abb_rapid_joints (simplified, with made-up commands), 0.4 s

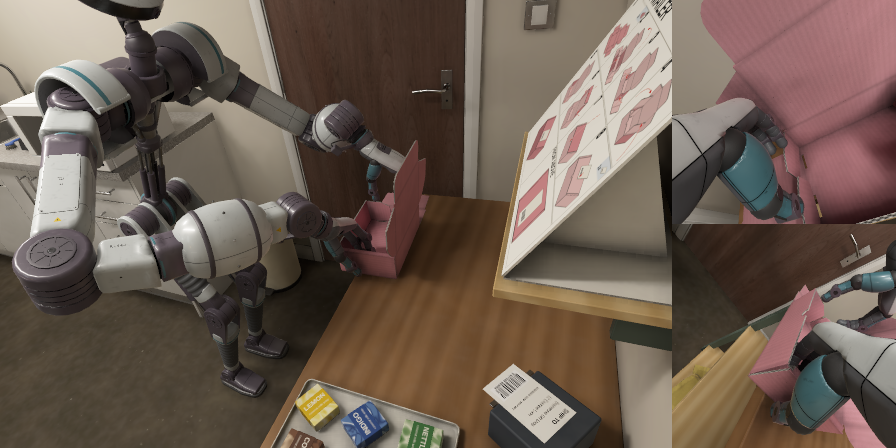R joints 88 51 -88 108 71 -39 -42, 687 -110 867, 44 -5 -90, -1 100 -6, 32, tips 22 32 153, 29 85 153, 5 83 154. L joints 56 29 -39 114 18 -96 51, 707 116 929, 0 -1 -100, -99 -13 0, 73, tips 21 -10 153, 30 -103 154, 6 -104 154. Torso joints 493. Base. Camera 1068 -832 1576, -42 70 -58, 90 40 -16
T_ROB_R: MoveAbsJ [88.0,51.4,-87.6,108.2,71.1,-38.6,-41.6], v10, fine, tool0;
T_ROB_R: g_MoveTo 31.8;
T_ROB_R: Set_thumb [21.6,32.3,152.5];
T_ROB_R: Set_index [29.4,85.4,153.2];
T_ROB_R: Set_middle [5.3,83.4,154.0];
T_ROB_L: MoveAbsJ [56.2,29.2,-39.0,113.8,18.0,-95.6,50.6], v10, fine, tool0;
T_ROB_L: g_MoveTo 73.4;
T_ROB_L: Set_thumb [20.9,-9.7,153.1];
T_ROB_L: Set_index [29.9,-103.4,154.4];
T_ROB_L: Set_middle [5.8,-103.6,154.4];
Set_torso [493.0];
Set_base [0.0,0.0,0.0];

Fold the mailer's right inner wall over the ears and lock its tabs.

T_ROB_R: MoveAbsJ [88.2,51.2,-87.5,108.1,71.1,-38.9,-41.5], v10, fine, tool0;
T_ROB_R: g_MoveTo 36.8;
T_ROB_R: Set_thumb [21.0,32.1,153.3];
T_ROB_R: Set_index [30.4,95.4,155.2];
T_ROB_R: Set_middle [6.3,83.3,154.3];
T_ROB_L: MoveAbsJ [55.4,29.5,-39.7,113.6,16.8,-94.2,50.7], v30, fine, tool0;
T_ROB_L: g_MoveTo 76.5;
T_ROB_L: Set_thumb [20.0,-8.0,153.6];
T_ROB_L: Set_index [30.7,-104.2,154.8];
T_ROB_L: Set_middle [5.8,-103.5,154.5];
Set_torso [491.8];
Set_base [0.0,-0.2,0.0];
